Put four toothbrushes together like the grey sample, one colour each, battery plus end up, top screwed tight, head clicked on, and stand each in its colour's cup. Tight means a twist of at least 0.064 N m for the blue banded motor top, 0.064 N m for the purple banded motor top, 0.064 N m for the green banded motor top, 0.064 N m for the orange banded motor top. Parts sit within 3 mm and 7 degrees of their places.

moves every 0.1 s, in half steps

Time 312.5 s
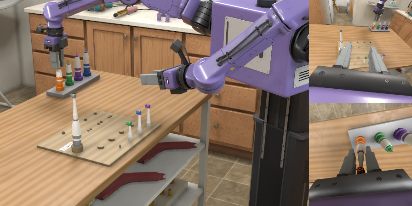C522 R404659735500600500542500591026e482580713 L498619587429524566568500573042e601552543

R500496500
R500482500
R500462500
R503434499
R503416499
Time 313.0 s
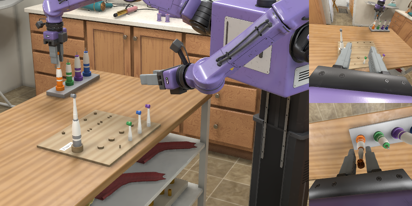C522 R404652735500600500542500591026e483577713 L498619587429524566568500573042e601552543

R505410494
R512422486500500500504
R528446460e526430484
R545468436e536412474
R563492411498502499500e545406462
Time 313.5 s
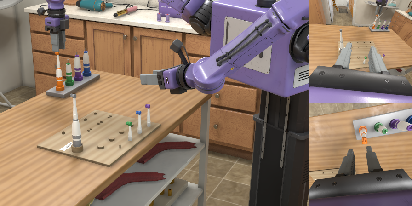C522 R408640729500600500542500591030e488564711 L498619588429524566568500573042e601552543

R574506399e548412460
R577518393
R577524392
R577526392
R577528392501502498500
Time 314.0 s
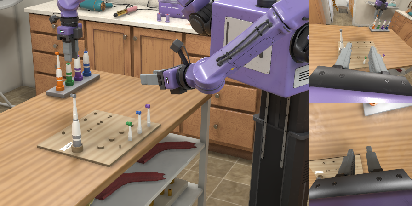C522 R425643705499600500543500590030e498548702 L498619587429524566568500573042e601552543

R576526391
R577526389
R576526391e531470442
R577526392e530474439
R576526391498500499500e530480439
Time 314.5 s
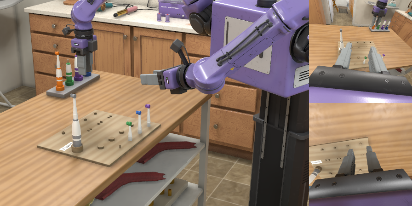C522 R441649682500600501544500590030e505540690 L498619587429524566568500573042e601552543

R577526389e529484441 L501500498
R577526389e529488441
R577526392e528490438
R577526392498502499500
R577526393 L499500502
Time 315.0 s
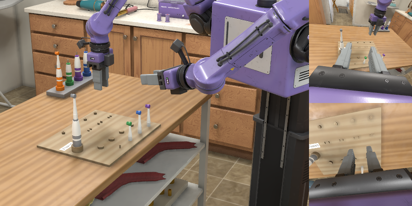C522 R458654658500600500545500590030e511537676 L498619587429524566568500573042e601552543

R575526392
R575526392
R575528392e531510433
R575528392
R571530400
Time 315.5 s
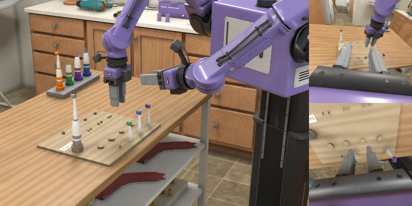C522 R474660636500600500545500589030e518538662 L498619587429524566568500573042e601552543

R563532411498502499500
R546532434
R530530457
R514520478
hold
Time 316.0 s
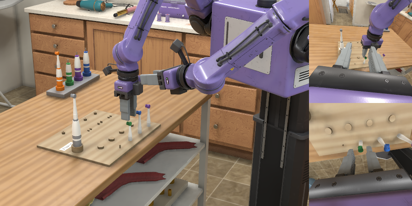C522 R482666624500600500546500589030e520542653 L498619587429524566568500573042e601552543

hold
R500500500
hold
R500502500
R500514500
R500530500500498500500
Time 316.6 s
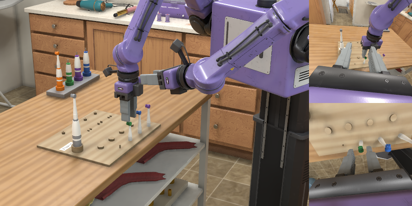C522 R482668624500600500546500589030e520543653 L498619587429524566568500573042e601552543

R500554500
R500572500
R500578500
R500572500
R499554502e480538474
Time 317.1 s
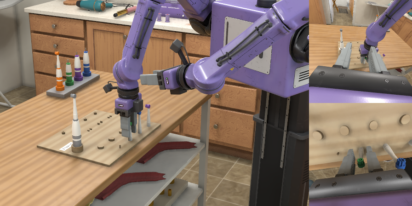C522 R482682624500600500545500589030e512551648 L498619587429524566568500573042e601552543

R499538502e488528480
R502520501e495516488
Re497508496
R500502500
R500500500500500500487
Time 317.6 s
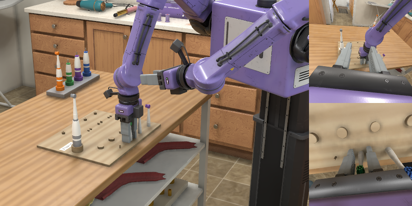C522 R482686624500600500545500589030e511555645 L498619587429524566568500573042e601552543

hold
R500500500
hold
R500500500500500500490
hold
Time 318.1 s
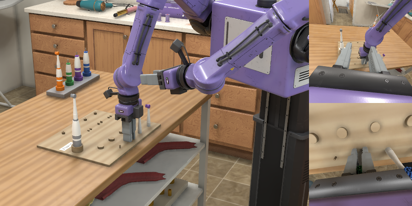C522 R482686624500600500545500589013e511555645 L498619587429524566568500573042e601552543

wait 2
R500482500
R499462502
R497450505
R493448514
R480456537
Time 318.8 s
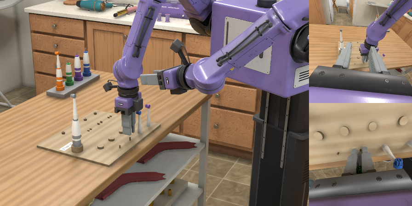C522 R481679625500600499545501589013e514550648 L498619587429524566568500573042e601552543

R465462563
R449470593
R439472611
R434474621
R433474623502498501500e472484575
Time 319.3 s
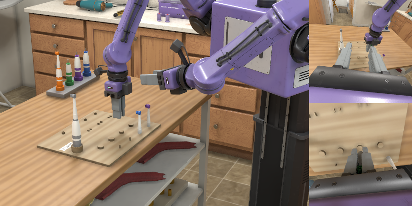C522 R471672643500600499545501589013e508544663 L498619587429524566568500573042e601552543

R433476623e475488573
R433476623e478492572
R432476625e478496576
R432476625e480500577
R432476625e480504576
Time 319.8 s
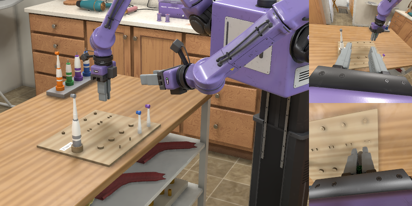C522 R457667669500600499544501590013e503542680 L498619587429524566568500573042e601552543

R432476625502498501500e481508574
R432474625e482512572
R430474624e483516570
R431474622e482520568
R431476622e482526565
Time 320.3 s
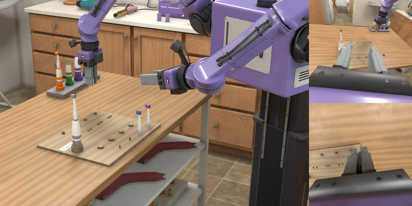C522 R443662693500600499543500590013e499545696 L498619587429524566568500573042e601552543

R433476623e483530563
R433476623e481536562
R433476623502498501500e479542561
R433476623e476550558
R432476625e475558557
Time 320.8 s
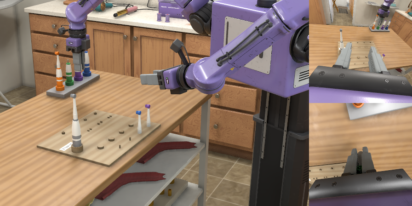C522 R429657719500600500543500590013e495553710 L498619587429524566568500573042e601552543

R431476622e472566553
R435476615
R442480605
R454484582
R466488561
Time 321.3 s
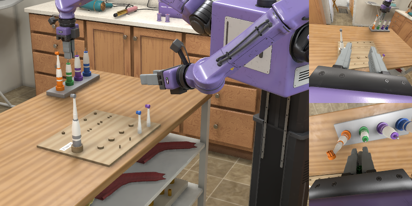C522 R414652746500600500542500591013e489568720 L498619587429524566568500573042e601552543

R481492533
hold
R498498504500498500500
R500498500
hold
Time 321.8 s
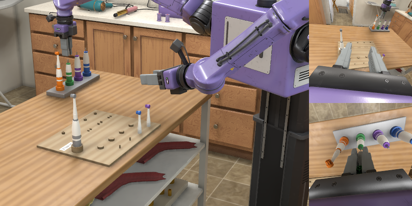C522 R412651750500600500542500591013e488573722 L498619587429524566568500573042e601552543

hold
R500512500
R500526500
R500536500
R500540500
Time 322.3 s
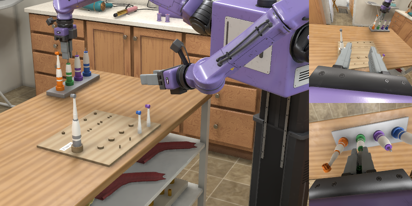C522 R412655750500600500542500591013e487575722 L498619587429524566568500573042e601552543

R500534500
R500528500
R500524500
R502526501
hold
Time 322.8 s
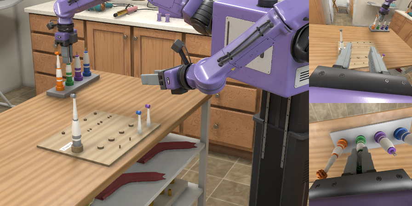C522 R412659750500600500542500591013e486578722 L498619587429524566568500573042e601552543

R499520502
hold
hold
hold
R499508502
R499500502
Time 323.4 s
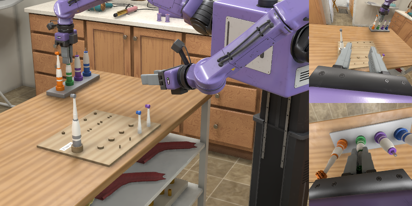C522 R412659750500600500542500591013e486578722 L498619587429524566568500573042e601552543

R499492502
R499488502
R500486500
hold
hold
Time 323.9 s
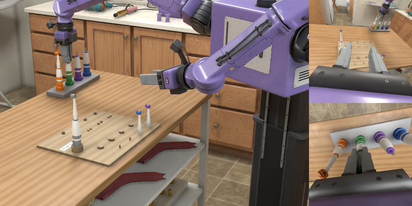C522 R412658750500600500542500591013e486577722 L498619587429524566568500573042e601552543

hold
R500500500
hold
hold
R501504498
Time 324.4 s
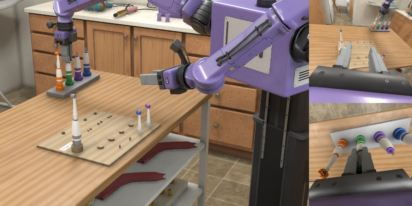C522 R412658750500600500542500591013e487577722 L498619587429524566568500573042e601552543

R501512498
hold
R502508501500500500514
R502502501500500500513
hold
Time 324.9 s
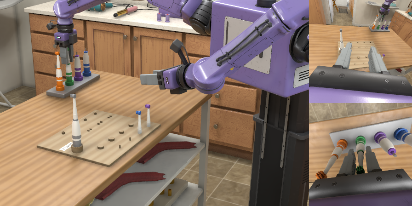C522 R412659750500600500542500591026e486577722 L498619587429524566568500573042e601552543

R500500500
R500498500
R500484500
R500466500
R500440500
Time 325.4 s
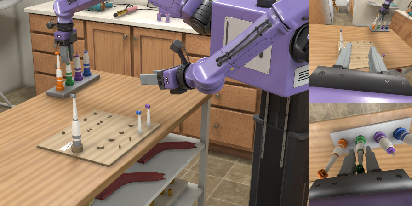C522 R412658750500600500542500591026e487576722 L498619587429524566568500573042e601552543

R501422498
R501410498
R503412499
R500426500
R502446501
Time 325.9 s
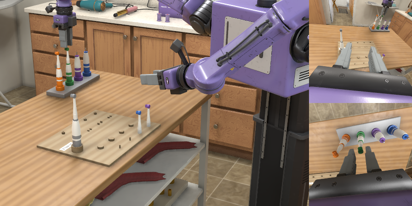C522 R412640750500600500542500591026e489569722 L498619587429524566568500573042e601552543

R500468500
hold
hold
hold
hold
